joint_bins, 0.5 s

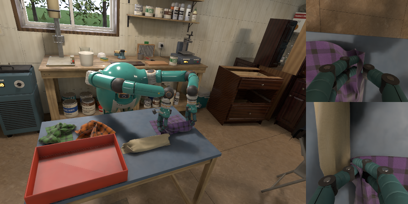R joints 135 13 -87 50 95 -91 -116, 587 111 54, 17 -13 -98, -99 -2 -16, 0, tips 0 -2 145, 12 -1 145, -12 5 148. L joints 117 85 -79 97 -89 84 41, 581 343 53, 17 8 -98, 98 2 17, 0, tips 0 8 146, 12 -4 147, -12 -4 148. Torso joints 323. Base. Camera 1330 -352 689, -79 40 -46, 40 91 11

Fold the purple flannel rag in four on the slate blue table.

130 128 129 125 129 126 126 0 128 128 128 128 128 128 128 128 128 131 126 129 125 129 133 126 0 128 128 128 128 128 128 128 128 128 128 128 128 128
